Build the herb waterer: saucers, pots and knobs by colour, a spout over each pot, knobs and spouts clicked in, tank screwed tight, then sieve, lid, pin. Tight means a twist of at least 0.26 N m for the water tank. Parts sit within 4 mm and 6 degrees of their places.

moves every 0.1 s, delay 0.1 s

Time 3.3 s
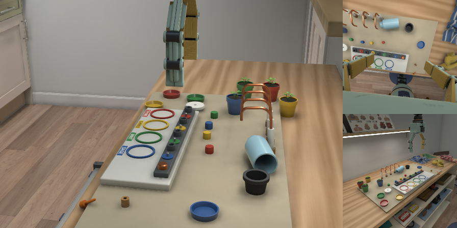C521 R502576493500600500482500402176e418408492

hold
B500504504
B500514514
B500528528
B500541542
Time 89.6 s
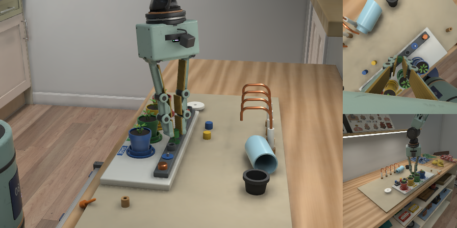C521 R497619521507599488412500452019e425438537

R500513500
R500513500
R500514500
R500515500
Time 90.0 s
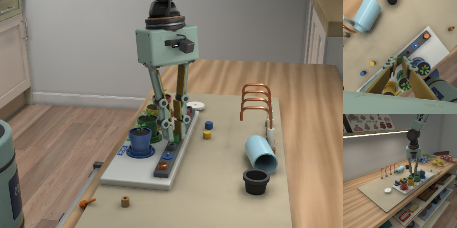C521 R497620521507599488412500452019e426438537

hold
hold
R500508500
R500502500501500501510
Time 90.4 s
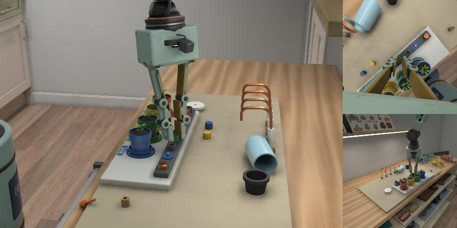C521 R497620521507599488412500452019e426438537

R500500500
R500500500500500500500
hold
R500498500
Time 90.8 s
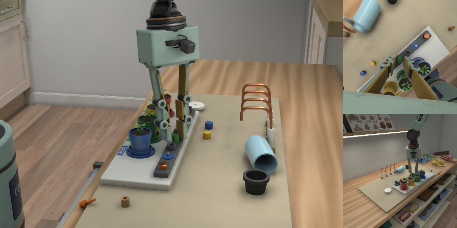C521 R497620521507599488412500452029e426438537

R501492500
R503484502500499500505
R508480509500496500500
R516482517500492500500
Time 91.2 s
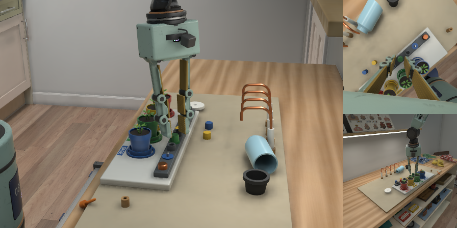C521 R499615522507599488413500450034e422437538

R525491527500488500500
R532498534500484500500
R534503536500483500500
R531504533501485500500
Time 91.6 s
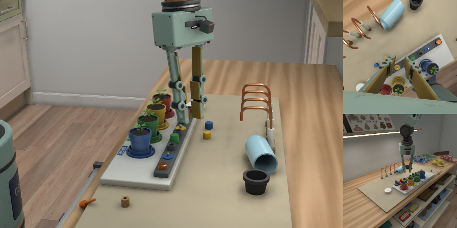C521 R511613535509599489425499434034e427439544

R523508525501489499500
R516513516502492499500
R507514508
R503512502
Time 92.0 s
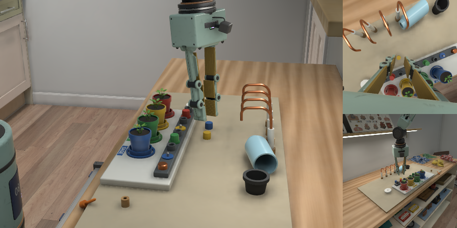C521 R518617542509599490434499425034e435442547

R499507500
hold
R499502500500500499500
R500500500
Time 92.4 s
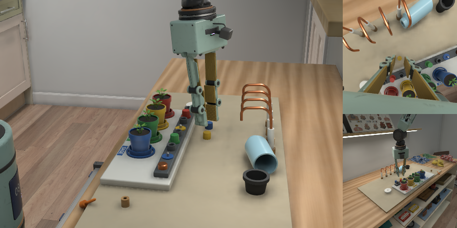C521 R518619542510599491434500425034e436443546

hold
hold
R500506500
R501513500
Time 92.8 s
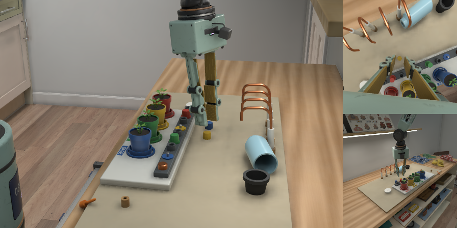C521 R518620542511599491434500425034e436443547

R501519500
R501520500
R500515500
R500510500500500500476
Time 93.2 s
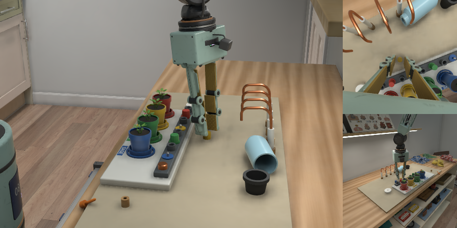C521 R518627542510599491434500425034e442446547

R500505500
hold
hold
hold
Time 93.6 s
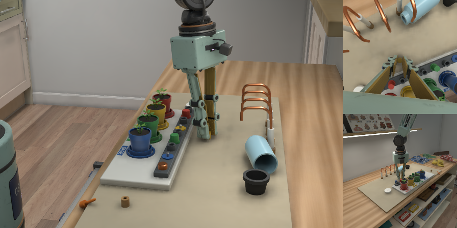C521 R518628542510599491434500425020e443447547

hold
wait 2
R499493500
R496485500500502500500
R489478499500506500500
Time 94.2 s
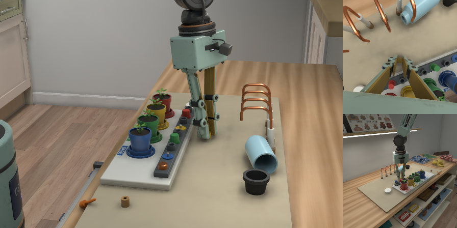C521 R518627542510599491434500425019e441445547

R482477498500511500500
R476476497500514501500
R474477497500516501500
R475481497500515501500
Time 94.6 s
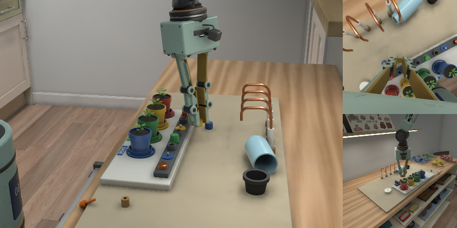C521 R510617542510599490422501437019e428439547

R478485497500513501500
R485495498500509502500
R491504499500506502500
R497510499
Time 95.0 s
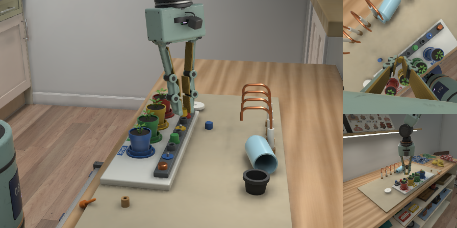C521 R502612541508599488413501451019e422437546

R498509499
R500507500
R500504500
hold
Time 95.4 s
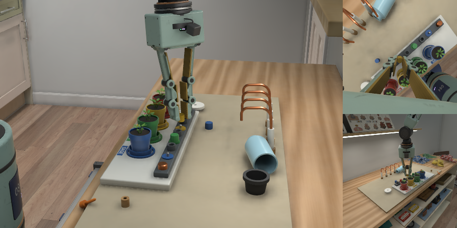C521 R501616540507599488412500452019e425438547

hold
hold
R500505500
R500510500
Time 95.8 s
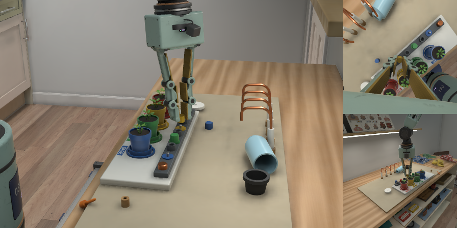C521 R501616540507599488412500452019e425438546

R500514500
R500514500
R500513501
R500513500
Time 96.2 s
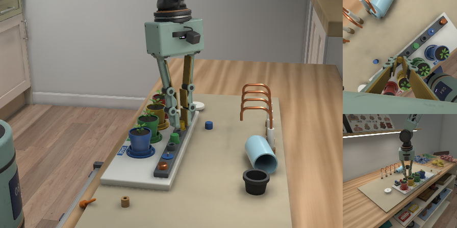C521 R501620540507599488412500452019e429439547

R500514500
R500515500
hold
hold
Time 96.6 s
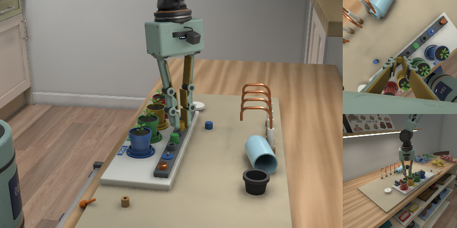C521 R501620540507599488412500452019e429439547

R500508500
R500502500501500500510
R500501500500501500500
hold
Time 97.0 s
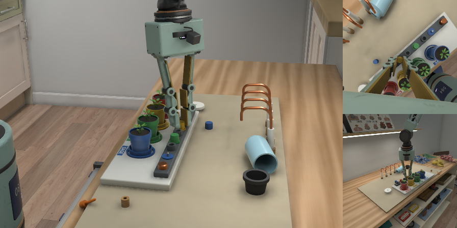C521 R501620540507599488412500452019e428439547

R500500501500500500500
hold
R500499500
R500499500
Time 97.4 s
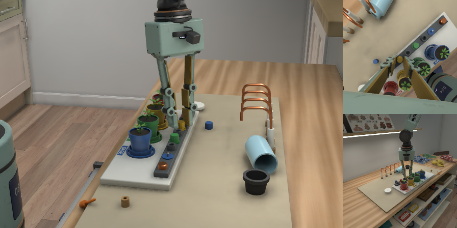C521 R501620540507599488412500452029e428439547

R501492500
R502484502500498500504
R507481506500494500500
R513483512500490500500
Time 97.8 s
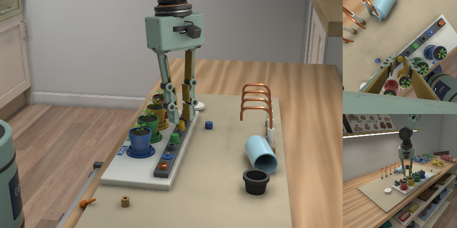C521 R503615541507599488414500449033e424438547

R518490517500486500500
R521497521500484500500
R523502522500482500500
R524502522500482500500
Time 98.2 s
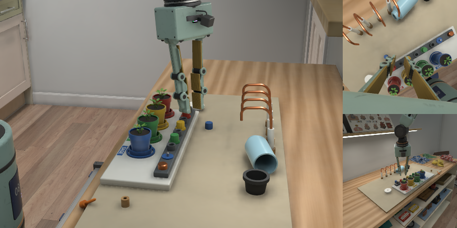C521 R510613548509599489425500434033e425438549

R522502521501483499500
R520503519501484499500
R515507514501488499500
R511512510501492499500
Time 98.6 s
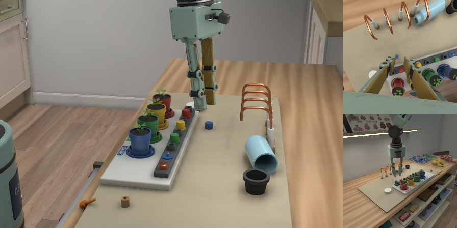C521 R518613556511599491443499418033e431441552

R505514504501496499500
R501511501
R500507500
R500504500
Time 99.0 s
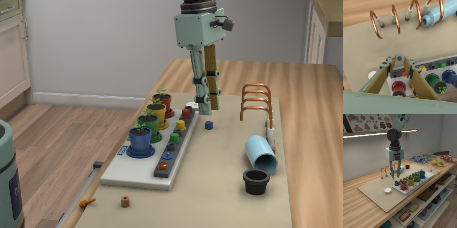C521 R520618558512599492447500415033e436443554

hold
hold
hold
R500506500
R500512500
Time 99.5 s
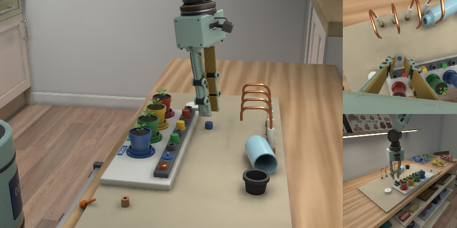C521 R520619558512599493447500415033e437443554

R500519500
R499520500
R500517500
R500510500500500500477
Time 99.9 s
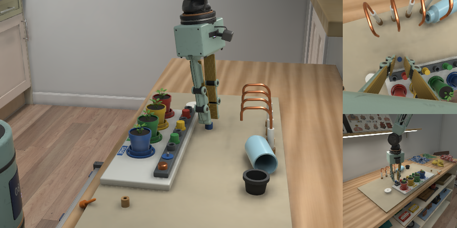C521 R520626558512599493447500415033e442446554

R500504500
hold
R500501500
hold
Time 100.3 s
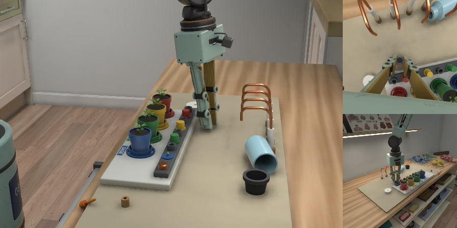C521 R520629558512599493447500415020e444447555

hold
hold
hold
R499491500
R499482498
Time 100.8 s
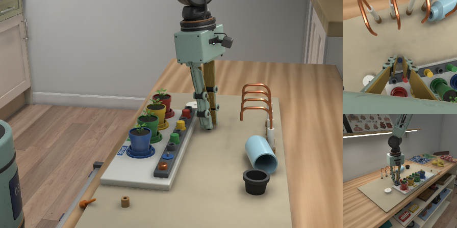C521 R520628558512599493447500415020e443447555

R495472490500502500500
R491470481500505500500
R485475468500509501500
R480484458500511501500
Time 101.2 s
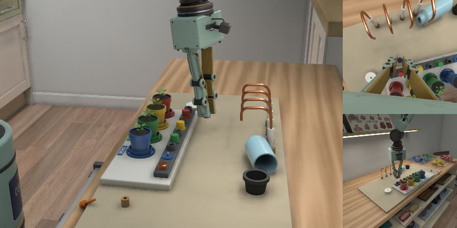C521 R517616551512599492442501419020e432441550

R479493452500512501500
R476494450499513501500
R477496450498514501500
R476496450497514501500
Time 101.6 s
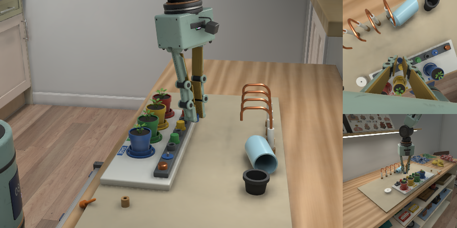C521 R507613531510599493428502431020e424438540

R476496450497513501500
R477495450498513501500
R478496453498513501500
R481497458498511501500
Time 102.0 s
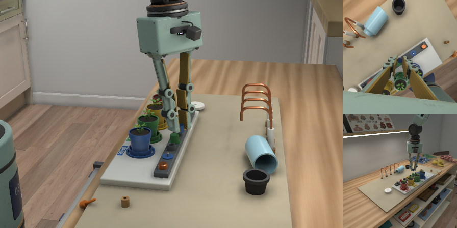C521 R498611511509599491417502445020e418435533

R485502469497508501500
R491508479497506502500
R496512491
R499512497
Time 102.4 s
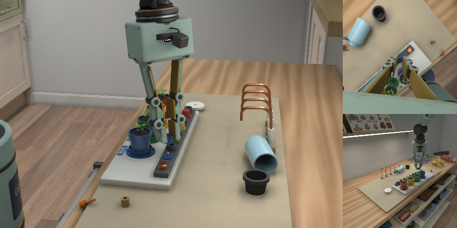C521 R493614501507599489412500453020e418436529

R500508500499500500500
R500504500
hold
R500501500
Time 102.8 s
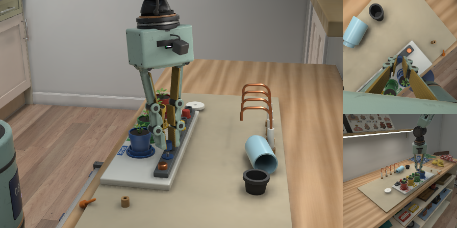C521 R493616501507599488412500453020e420437529

hold
hold
R500505500
R500510500
R501514500
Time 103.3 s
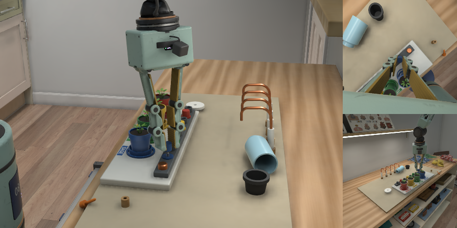C521 R493618501507599488412500453020e422437528

R500514500
R500512500
R500513500
R500514500
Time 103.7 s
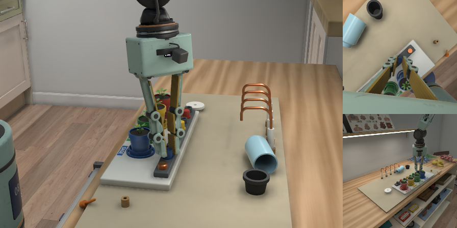C521 R493620501507599488412500453020e424438528

R500515500
hold
hold
R500508500
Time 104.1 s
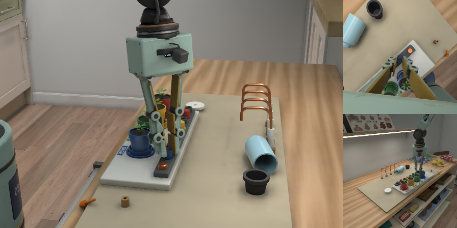C521 R493620501507599488412500453020e424438528

R500502500500500500510
R500501500
hold
R500500500
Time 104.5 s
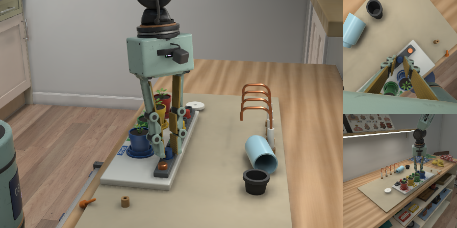C521 R494621501507599488412500453030e424438528

R500498500
R501490500
R502480502500499500497
R509470508500497499500
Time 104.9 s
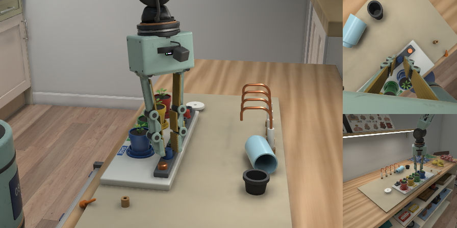C521 R494617501507599488412500452030e421437529

R517467516499493499500
R528473526499489499500
R537481533499486498500
R542488537499484497500
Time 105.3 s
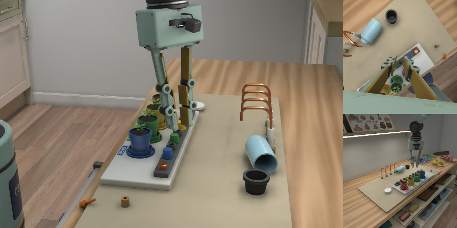C521 R504605511510599487420501440027e416435535

R542489538499484497500
R542490538499483496500
R543491538499483496500
R542490538499483496500
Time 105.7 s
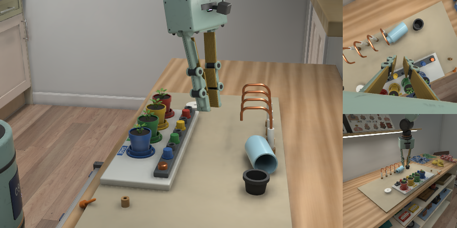C521 R521601526517598487436500423027e422437541

R543490539499483496500
R543490539500483496500
R543490539500483495500
R543490538500483495500
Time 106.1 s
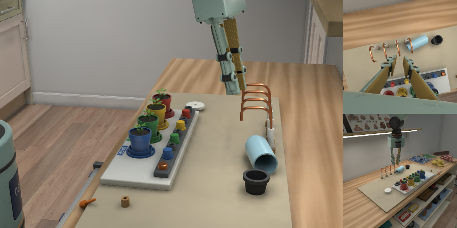C521 R537597540522597488453500412027e427439545

R542490538500483495500
R540490536500484496500
R536493532499486496500
R528499525500489496500
